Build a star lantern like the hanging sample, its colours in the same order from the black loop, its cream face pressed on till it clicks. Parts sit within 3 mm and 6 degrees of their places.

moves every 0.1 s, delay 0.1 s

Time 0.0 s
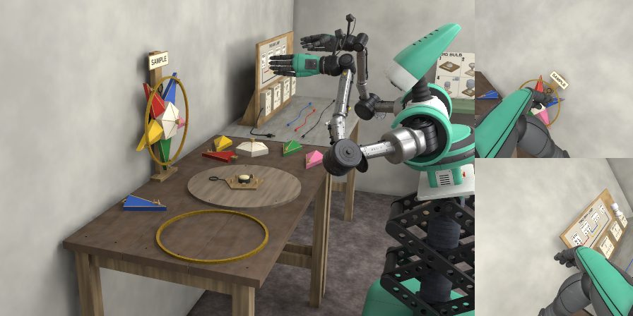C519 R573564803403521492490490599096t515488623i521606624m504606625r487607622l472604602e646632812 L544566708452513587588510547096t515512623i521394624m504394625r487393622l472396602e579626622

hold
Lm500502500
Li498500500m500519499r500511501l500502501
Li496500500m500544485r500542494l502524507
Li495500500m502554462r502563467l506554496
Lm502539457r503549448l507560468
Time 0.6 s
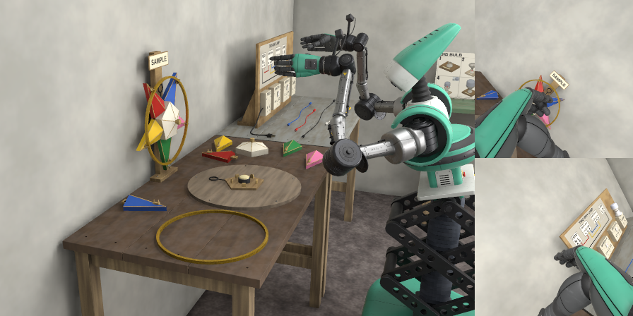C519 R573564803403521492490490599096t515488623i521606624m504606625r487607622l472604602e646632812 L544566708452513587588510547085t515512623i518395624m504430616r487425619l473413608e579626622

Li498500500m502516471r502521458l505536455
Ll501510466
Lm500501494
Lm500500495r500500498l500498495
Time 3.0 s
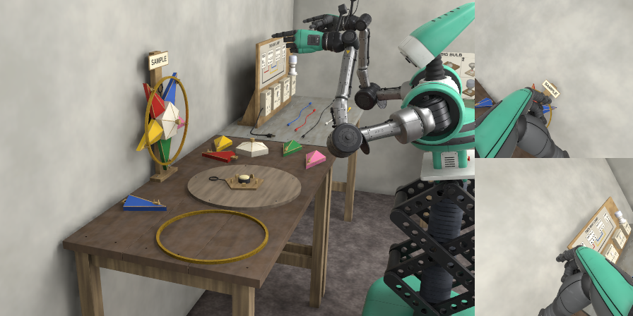C519 R574543803402521492490490599072t515488623i515606624m506544574r490540566l479539560e642618800 L546545707452513587588511547072t515512623i515394624m506456574r490460566l479461560e582617635

R500480500e502482489 L500480500e508485508
R500479500e501482488 L499479500e507485509
R499481501e501482489 L499480500e507485509
R499481500e500483489 L499481501e507486509
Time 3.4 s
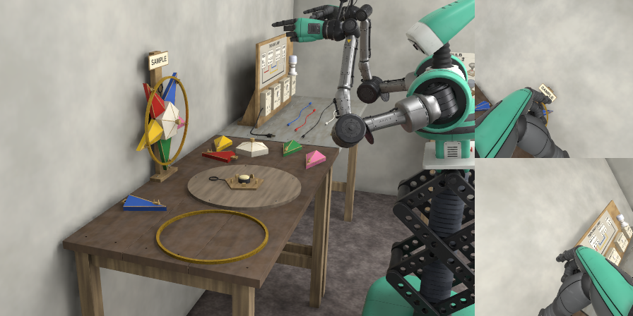C519 R574533802402520492490489599072t515488623i515606624m506544574r490540566l479539560e643610795 L545536707452513587588511547072t515512623i515394624m506456574r490460566l479461560e586610638

R499482500e500483488 L499482501e507486510
R499482500e500483487 L499482500e508487511
R499483501e500484486 L499483500e508488512
R498486501e499486485 L499486501500500499500e509490513
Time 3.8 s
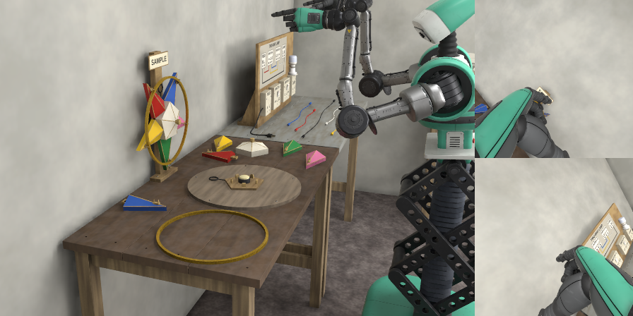C519 R574526803402521492490489599072t515488623i515606624m506544574r490540566l479539560e643603790 L545528707452513587588511547072t515512623i515394624m506456574r490460566l479461560e589604642

R498492501500500499500e498491484 L499491501e509495515
Re496497487 L498497501e506502514
R499500500 Le502504509
hold
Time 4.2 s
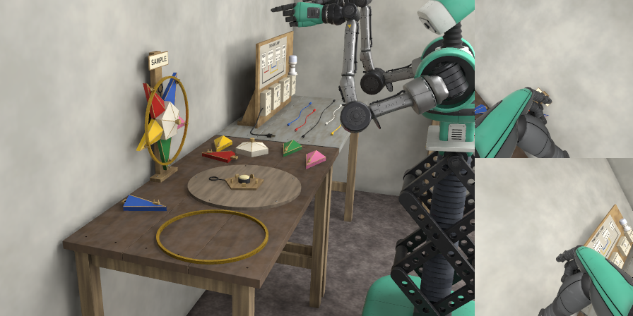C519 R573523803403521492489490599072t515488623i515606624m506544574r490540566l479539560e642599784 L545525708452513587588510547072t515512623i515394624m506456574r490460566l479461560e593602648

hold
hold
R501499499
R496506497502500497500
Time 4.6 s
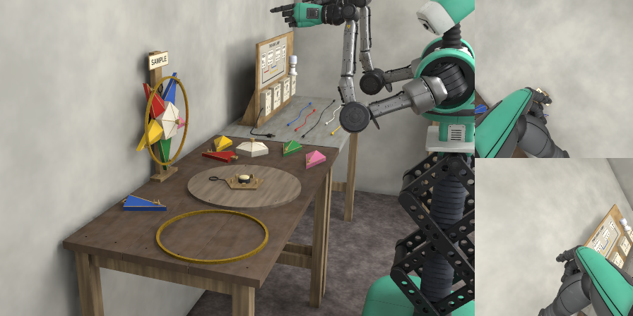C519 R573523803403521492490490599072t515488623i515606624m506544574r490540566l479539560e641599784 L544525708452513587588510547072t515512623i515394624m506456574r490460566l479461560e592602649

R484526491506500488500e501507495
R470554481512498477500e502515491
R461582470518496466500e505523488
R461608461524493457500e508529485
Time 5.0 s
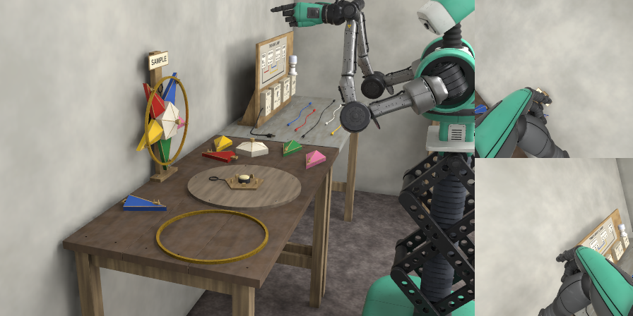C519 R562547796415552496482478596072t515488623i515606624m506544574r490540566l479539560e643605780 L544525708452513587588510547072t515512623i515394624m506456574r490460566l479461560e592602649

R471627454528489451500e512533481
R487638449531485447500e515536479
R505637447531482446500e518535478
R522628449530481448500e520532478
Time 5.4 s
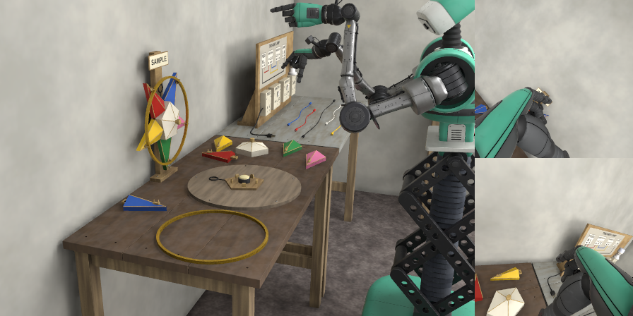C519 R558606775474595519441469574072t515488623i515606624m506544574r490540566l479539560e649620771 L544525708452513587588510547072t515512623i515394624m506456574r490460566l479461560e592602649

R533610454527480453500e521528479
R537588461522481460500e519523481
R534564470516485469500e516517485
R525540479511489479500e511511489
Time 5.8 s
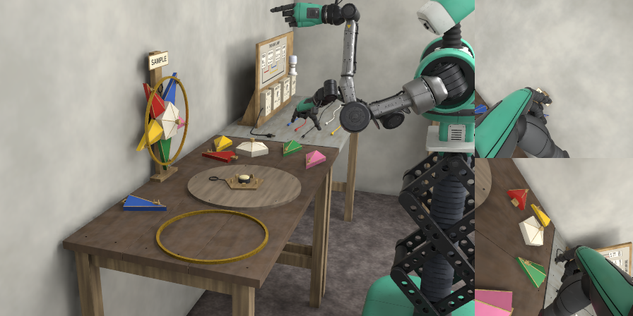C519 R573642760518586547413491549072t515488623i515606624m506544574r490540566l479539560e656629765 L544525708452513587588510547072t515512623i515394624m506456574r490460566l479461560e592602649

R513519489505494490500
R504506497 L500500500
R500500501500500499500
hold
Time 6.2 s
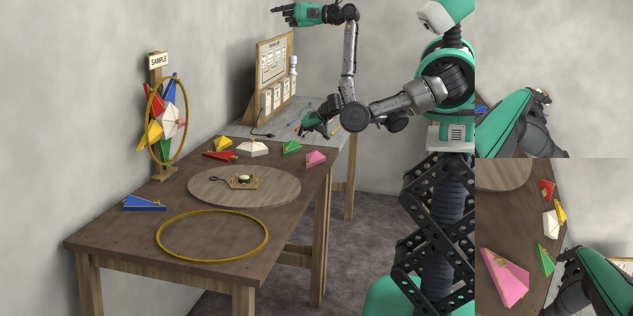C519 R578650757525580555409500542072t515488623i515606624m506544574r490540566l479539560e659632762 L544525708452513587588510547072t515512623i515394624m506456574r490460566l479461560e592602649

hold
hold
hold
R500498499
hold
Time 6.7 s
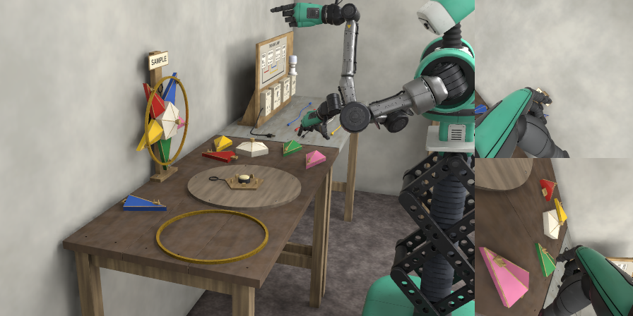C519 R578650757526579555409500542072t515488623i515606624m506544574r490540566l479539560e658632762 L544525708452513587588510547072t515512623i515394624m506456574r490460566l479461560e592602649

R500499500
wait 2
R500508500t500505501i500496501
R500518500t500510502i500490502
R500524500t500508501
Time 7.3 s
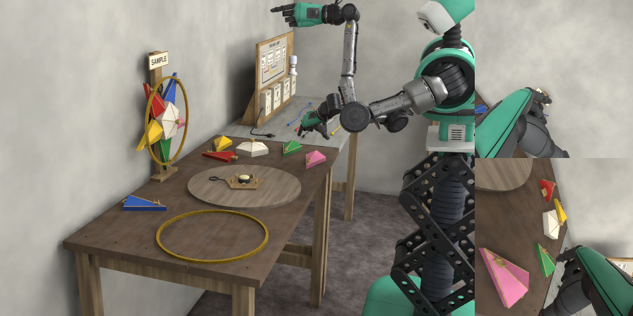C519 R578651757525579555409500542070t515489623i515604624m506544574r490540566l479539560e659632762 L544525708452513587588510547072t515512623i515394624m506456574r490460566l479461560e592602649

R500526500t500505500i500494500
R501523500499500501500t500503500i500496500
R501518500t500503500
R500510501t500515501i500486501m500500498r500500498l500500498
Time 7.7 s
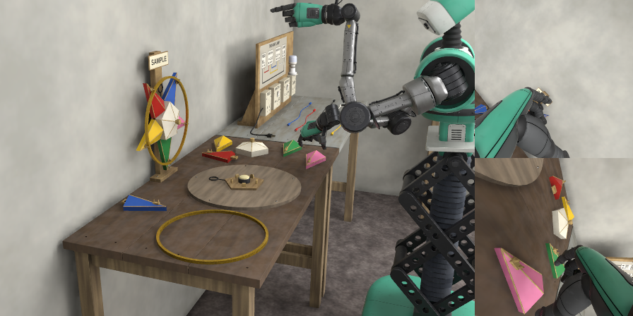C519 R578661757525580555409500542056t515498624i515594625m506544574r490540566l479539560e662634761 L544525708452513587588510547072t515512623i515394624m506456574r490460566l479461560e592602649

Rt500502500i500497500m501500500r500500499l500500499
Rt500509500i500491500m500500498r500500498l500500498
Rt500494499i500507499m500500501r500500501l500500501
Rt500497499i500505499
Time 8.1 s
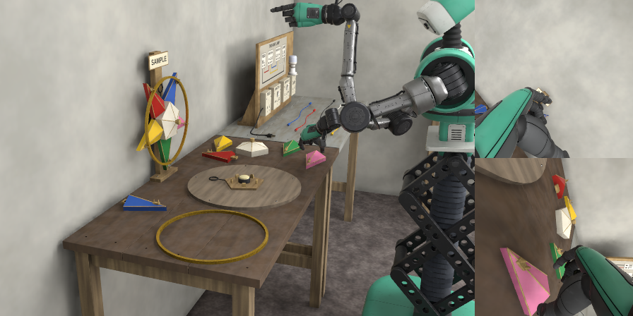C519 R578664757525580555409500542044t515506625i515586626m507544573r490540565l479539559e662635761 L544525708452513587588510547072t515512623i515394624m506456574r490460566l479461560e592602649

R501502499
R501504499
R501505500
R501505500500501500500
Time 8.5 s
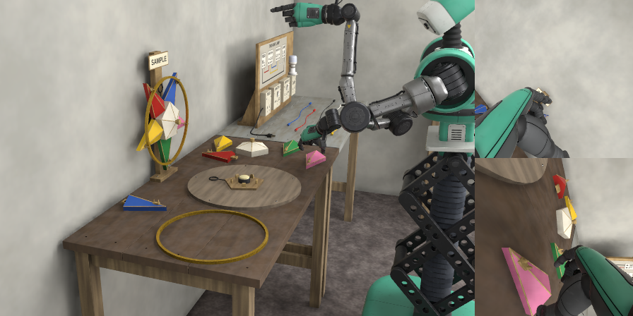C519 R578665757525580554409500542049t515503624i515591625m506544574r490540566l479539560e663635761 L544525708452513587588510547072t515512623i515394624m506456574r490460566l479461560e592602649

R501506500
R501505500
R502505500
R502505500
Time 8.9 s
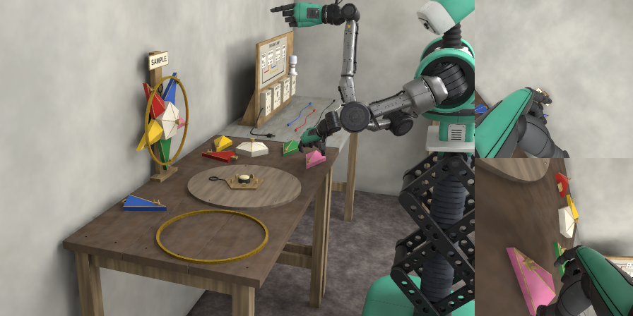C519 R578667757525580554410500543049t515503624i515591625m506544574r490540566l479539560e663635760 L544525708452513587588510547072t515512623i515394624m506456574r490460566l479461560e592602649

R501505500
R501505500
R501505500
R501505500
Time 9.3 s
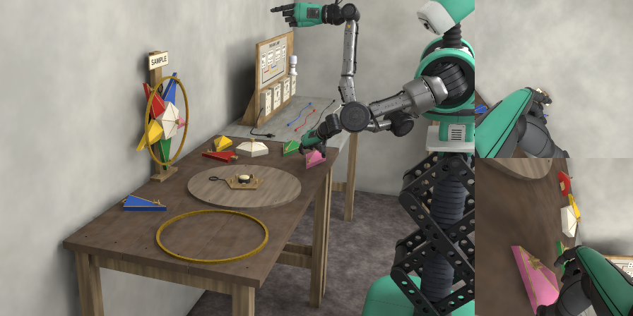C519 R579670757526580554410500543049t515503624i515591625m506544574r490540566l479539560e664636760 L544525708452513587588510547072t515512623i515394624m506456574r490460566l479461560e592602649

R500505500
R500506500
R500506499
R500505499
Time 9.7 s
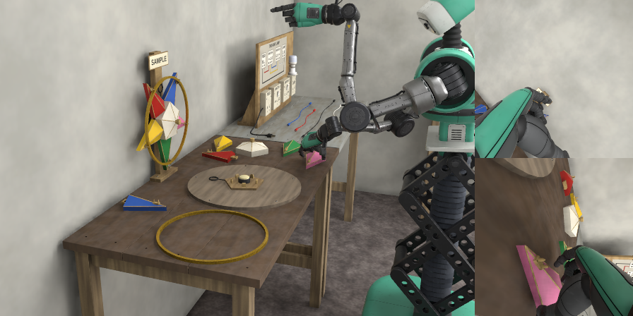C519 R579672757526580554410500543049t515503624i515591625m506544574r490540566l479539560e664636760 L544525708452513587588510547072t515512623i515394624m506456574r490460566l479461560e592602649

R500505500
R500505500
R501503500
hold
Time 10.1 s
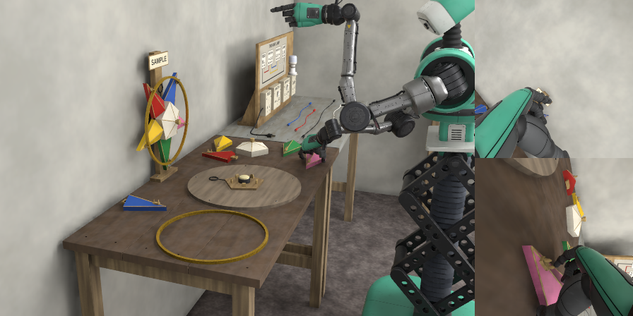C519 R579675756525580554410500543049t515503624i515591625m506544574r490540566l479539560e665636759 L544525708452513587588510547072t515512623i515394624m506456574r490460566l479461560e592602649

hold
R500500500
Rt500504500i500495500
Rt500507500i500493500
Ri500493500
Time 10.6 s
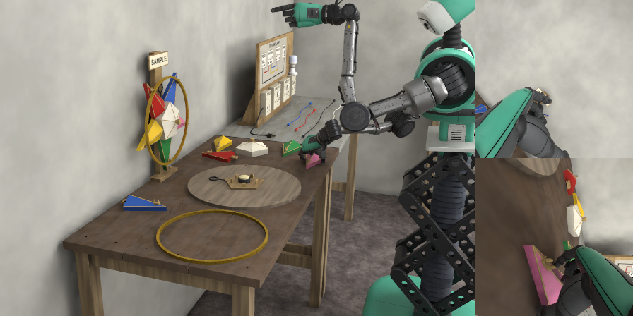C519 R579675756526580554410500543044t515506624i515586625m506544574r490540566l479539560e665636759 L544525708452513587588510547072t515512623i515394624m506456574r490460566l479461560e592602649

Rt500506500i499494500
Rt501505500i500494500
Rt500501500i500498500
Rt501506500i501495500m500500499r500500499l500500499
Rt501510500i501490500m500500497r500500497l500500497
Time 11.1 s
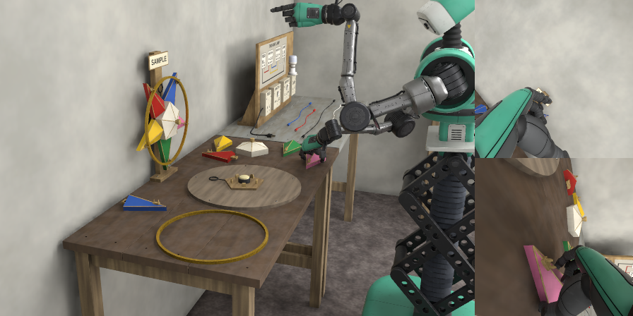C519 R579675756525580554410500543039t515509624i515582625m506544574r490540566l479539559e665636759 L544525708452513587588510547072t515512623i515394624m506456574r490460566l479461560e592602649

Rt501513499i501488499l501500497
Rm500500497r500500497l501501497
Rt501513499i501488499m500500497r500500497l501501497
Rm500500497r500500497
Rm500500497r500500497l500500498
